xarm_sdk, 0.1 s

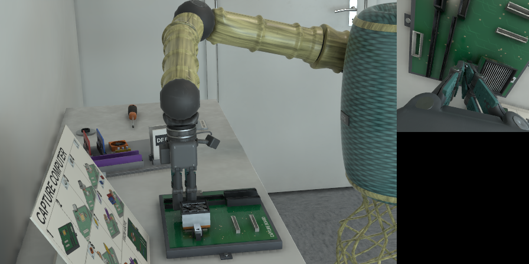R 660 272 57, 0 0 -100, 0 100 0, 8. Camera 765 1523 626, -11 -94 -31, -99 12 -3
arm.set_servo_cartesian([659.9, 272.3, 57.0, 179.8, 0.0, -179.9])
arm.set_gripper_position(57)

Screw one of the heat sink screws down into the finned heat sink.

arm.set_servo_cartesian([659.3, 274.0, 54.4, 179.7, 0.1, -180.2])
arm.set_gripper_position(0)
